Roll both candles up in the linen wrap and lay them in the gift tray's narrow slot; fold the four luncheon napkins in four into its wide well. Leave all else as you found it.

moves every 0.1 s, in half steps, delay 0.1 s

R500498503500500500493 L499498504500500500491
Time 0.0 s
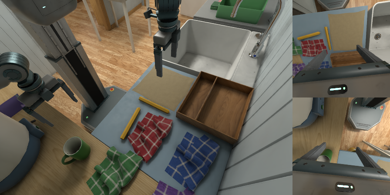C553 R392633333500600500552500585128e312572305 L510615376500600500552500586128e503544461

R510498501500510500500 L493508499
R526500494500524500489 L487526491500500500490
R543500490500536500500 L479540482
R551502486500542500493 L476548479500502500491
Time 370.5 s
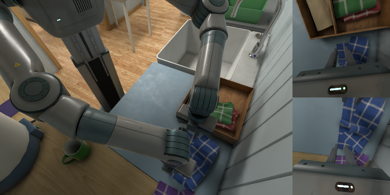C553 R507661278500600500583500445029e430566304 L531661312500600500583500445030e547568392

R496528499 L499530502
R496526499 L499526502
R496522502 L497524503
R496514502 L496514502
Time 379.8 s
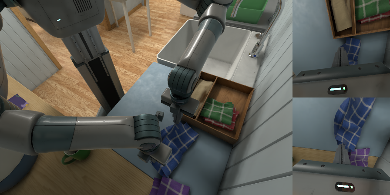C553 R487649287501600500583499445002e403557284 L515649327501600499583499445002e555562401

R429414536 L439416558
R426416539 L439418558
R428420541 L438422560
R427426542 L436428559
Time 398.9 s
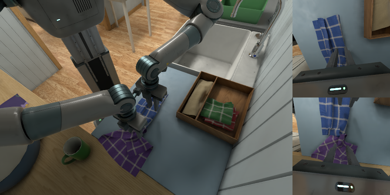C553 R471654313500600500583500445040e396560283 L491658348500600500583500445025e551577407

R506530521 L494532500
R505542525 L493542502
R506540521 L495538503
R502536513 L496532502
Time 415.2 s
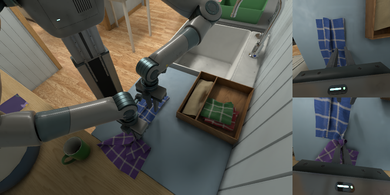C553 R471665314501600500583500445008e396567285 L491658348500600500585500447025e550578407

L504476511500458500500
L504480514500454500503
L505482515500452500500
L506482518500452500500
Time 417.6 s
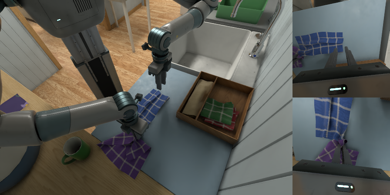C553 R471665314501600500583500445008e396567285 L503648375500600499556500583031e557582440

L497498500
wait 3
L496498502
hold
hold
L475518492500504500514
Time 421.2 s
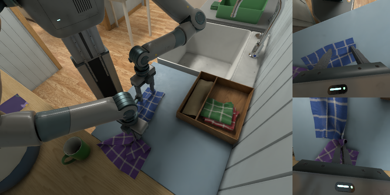C553 R471665314501600500583500445008e396567285 L482663374501600500568500573080e545596430

L527480502500496500480e522472508
L543490503
L560494501500496500484
L577496503500496500500
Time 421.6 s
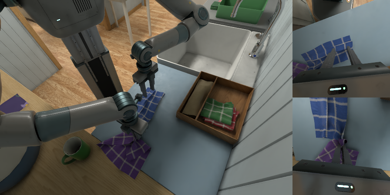C553 R471665314501600500583500445008e396567285 L487660374501600500567500574035e549592433

L584496504500494500500
L564496502
hold
L508498499
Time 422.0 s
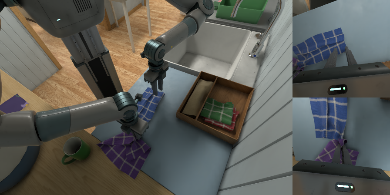C553 R471665314501600500583500445008e396567285 L500660375500600500565500576033e554586440

hold
hold
hold
L493500505500516500500
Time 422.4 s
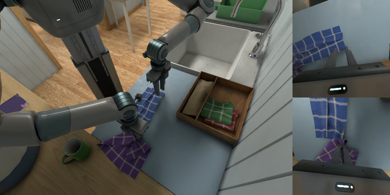C553 R471665314501600500583500445008e396567285 L501660374500600500565500576033e554586440

L486500507499532502500
L482498508500544503500
L482498508500548503500
L483500507502550501500
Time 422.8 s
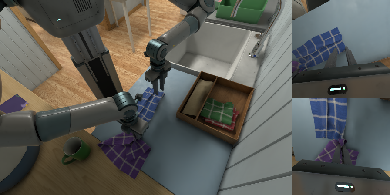C553 R471665314501600500583500445008e396567285 L499660375499600500577501563033e555585439

L482500506500550500500
L482502506499550502500
L483502507499550502500
L486502507499548502500e507484485
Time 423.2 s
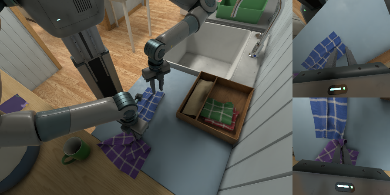C553 R471665314501600500583500445008e396567285 L496660376498600500592502538033e555584438

L488502505500548503497
L489502504500548503500
L489504504502548501500
L489504506500550500500
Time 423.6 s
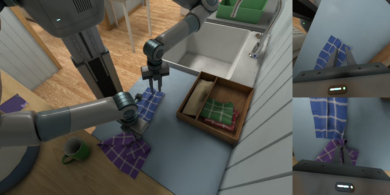C553 R471665314501600500583500445008e396567285 L495661377497600500599503510030e556581435

L490504505500550500500
L490504505499550502500
L492506503500548503500
L492506503500548503500
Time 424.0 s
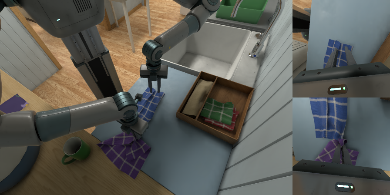C553 R471665314501600500583500445008e396567285 L493662378497600501598503481030e557580433

L493506502500548503500
L496506502499548502500
L496508502499546502500
L496512502500534500500
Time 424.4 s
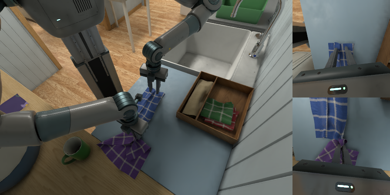C553 R471665314501600500583500445008e396567285 L493664378496600502589505454030e557579432

L497516500
L499518502
L499518502500500500503
L497512503
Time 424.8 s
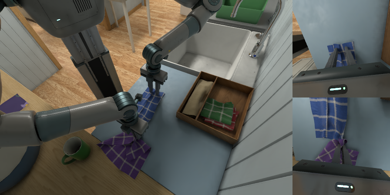C553 R471665314501600500583500445008e396567285 L493666378496600503583505444031e557579431

L496506502498500499505
L493502505
L493502505498500499504
L492502506
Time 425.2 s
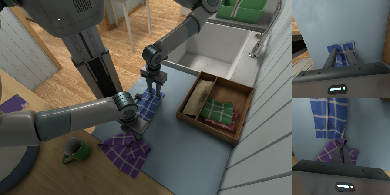C553 R471665314501600500583500445008e396567285 L492667378497600502583504444041e556580431

L492502506500500500505
L489502506498500499500
L489504506500500497504
L489504506498500496500
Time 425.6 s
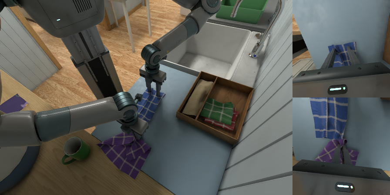C553 R471665314501600500583500445008e396567285 L491667379498600501583503444051e556581431

L492504506498498496505e497502492
L491504508e498502493
L491502508500500500505
L489502506500500500500
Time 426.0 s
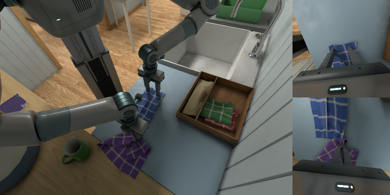C553 R471665314501600500583500445008e396567285 L490668379500600500583500445060e556581430

L491502508
hold
hold
hold
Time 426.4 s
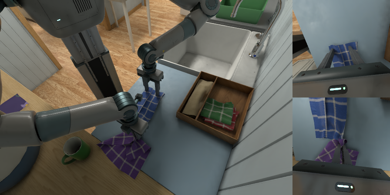C553 R471665314501600500583500445008e396567285 L489668380500600500583500444061e555582430

hold
L499494502500494500500
L499482502500488500500
L502462501500484500500
L503448503500484500500
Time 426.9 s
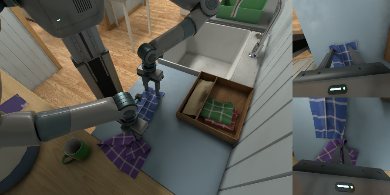C553 R471665314501600500583500445008e396567285 L489666380500600500585500448061e556581430

L502456501500488500500
hold
hold
hold
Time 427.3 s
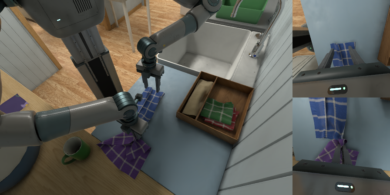C553 R471665314501600500583500445008e396567285 L490660381500600500588500453061e557579431

hold
L502498501500484500497
L504498501500470500495
L506498502500458500500
L506500502500454500497
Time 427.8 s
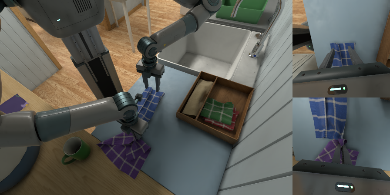C553 R471665314501600500583500445008e396567285 L491660380500600500593500463056e557580432

L506500502500454500500
L506500500500454500500
L504500501499454502500
L504500501499454502495
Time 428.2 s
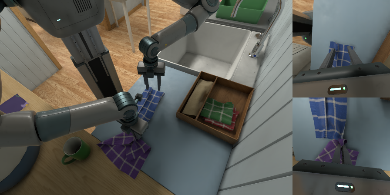C553 R471665314501600500583500445008e396567285 L492660381499600500599501489053e556582436

L504502501500454500500
L504502501500454500500
L503502500500454500500e495508512
L504504501500454500495
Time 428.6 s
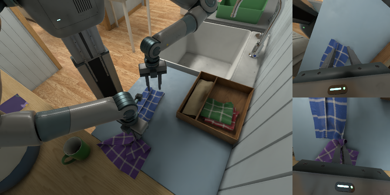C553 R471665314501600500583500445008e396567285 L493661381499600500599501516048e555584439

L503502500498454499500
L502504501498454499497
L502504501499454502500
L502504501499454502500
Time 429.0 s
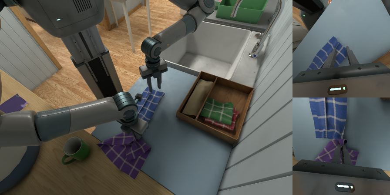C553 R471665314501600500583500445008e396567285 L494661381499600499591501542040e554586441

L502506501499454502500
L500506500500454500495
L500506500500454500500e493512508
L500506500500454500500
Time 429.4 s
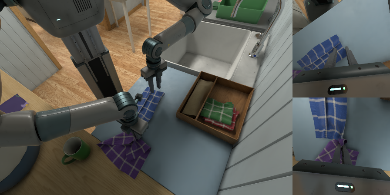C553 R471665314501600500583500445008e396567285 L494663381499600498576502565035e552589444

L499506502500454500500
L499508502499456502500
L497512500499470502500
L499518502500484500497
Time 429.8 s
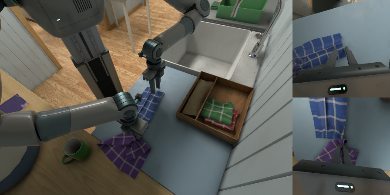C553 R471665314501600500583500445008e396567285 L495664381499600498556503583035e551591446

L497520500
L497520500
L497516500
L497510500
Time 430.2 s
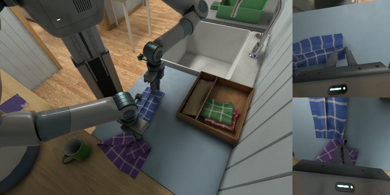C553 R471665314501600500583500445008e396567285 L495668381499600498552502585032e550593447

L499508502
hold
hold
L497508500500500500497
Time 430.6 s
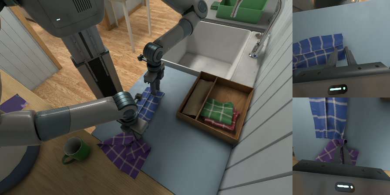C553 R471665314501600500583500445008e396567285 L495668381499600497552503585032e550593447

L495506496500500500493
L495508496501500498500
L495508496501500498495
L494508495
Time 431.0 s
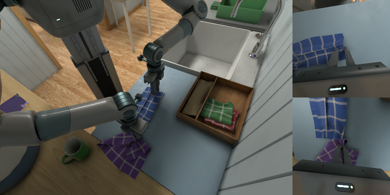C553 R471665314501600500583500445008e396567285 L494668380498600497552504585020e549593446

L495508496501500498496
L494508495
L495508496501500498496
L494508495
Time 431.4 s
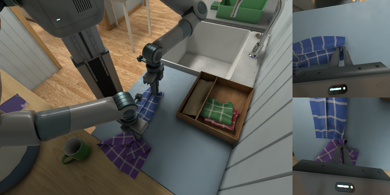C553 R471665314501600500583500445008e396567285 L494668379499600497552503585013e549594445

L494508498500500500497
L494508498
L496508499500500500497
L496508499
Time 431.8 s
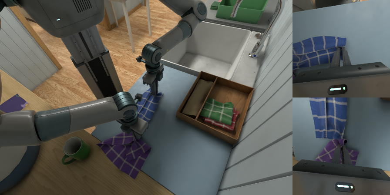C553 R471665314501600500583500445008e396567285 L493668378499600497552503585004e549594444

L497508500501500498497
L497506500
L497506500
L497504500
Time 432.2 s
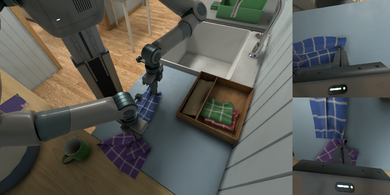C553 R471665314501600500583500445008e396567285 L493668378499600497552503585002e548595444

L497502500
hold
L497502500
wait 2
R500498506 L500494506503502500500
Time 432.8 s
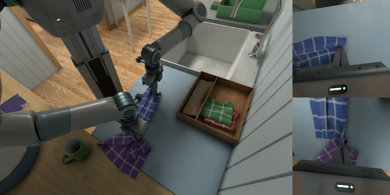C553 R471665314501600500583500445008e396567285 L493668377499600497552503585002e548595443

R505498512 L505484510503504500500
R508498518 L510478516504506498500
R512498523 L514476520503506497500
R513498527 L516480524e518476510
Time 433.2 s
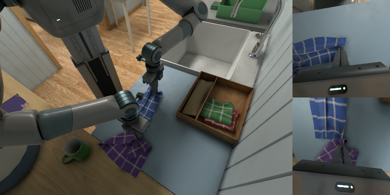C553 R473664316501600500583500445008e398568286 L494665379500600499554501584002e550593444

R515498532e529502512 L517484526501502498500
R517500536 L522486530
R520498538 L524488534
R522500542 L527490539
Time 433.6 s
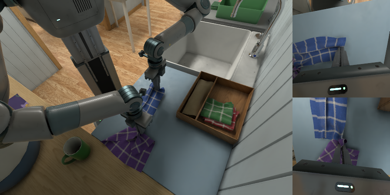C553 R476665322501600500583500445008e403568288 L498663384500600500555500583002e553588448

R525498548 L529490543
R527500552 L533490547
R528498556 L536490550
R530500560 L540492555
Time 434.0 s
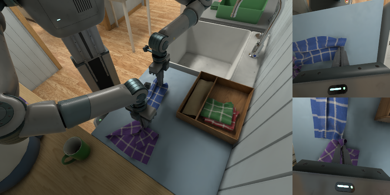C553 R481665330501600500583500445008e409570292 L504661392500600500555500584002e556583458

R532500564 L540494558
R535500570 L543496563
R535498567 L543496563
R526498549 L532496546
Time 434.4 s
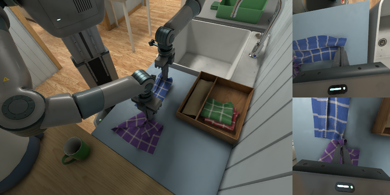C553 R487665341500600500583500445008e418572298 L512661402500600500555500584002e558574470

R512498526 L515498526
hold
L497498500
hold
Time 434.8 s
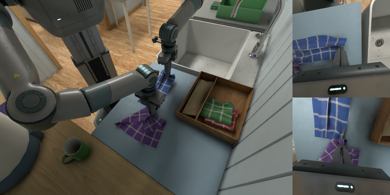C553 R488665345501600500583500445008e420573300 L514661405500600500555500583002e558571474

hold
L499498502
R499498502500500500509
hold
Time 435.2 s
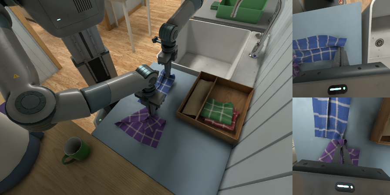C553 R488665345501600500583500445010e420573300 L514661405500600500555500583002e558571474

R497498500500500500510
R497498500500500500505
hold
hold
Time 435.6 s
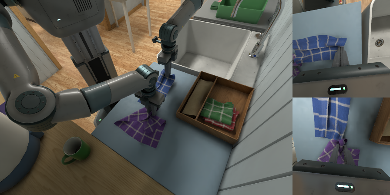C553 R488665345500600500583500445015e420573300 L514661405500600500555500583002e558571474

hold
hold
R497498500500500500507
hold
hold
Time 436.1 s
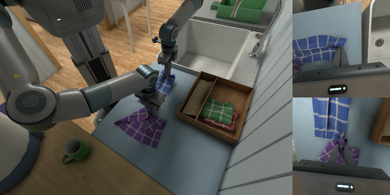C553 R488665345500600500583500445022e420573300 L514661405500600500555500583002e558571474

hold
R497498500500500500508
hold
R497496500
R497488500
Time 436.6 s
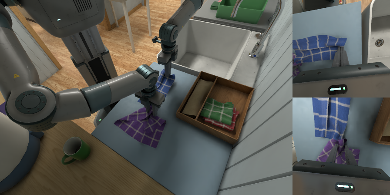C553 R488665345500600501583500445030e420573300 L514661405500600500555500583002e558571474

R497476497
R495460496
R495448493
R494444492
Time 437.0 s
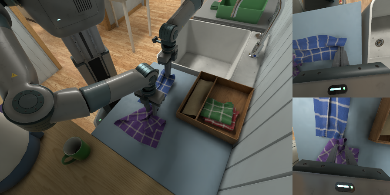C553 R488661344500600500583500445030e420570298 L514661405500600500555500583002e558571474

R494450489
R492460485
R489472480
R486478470
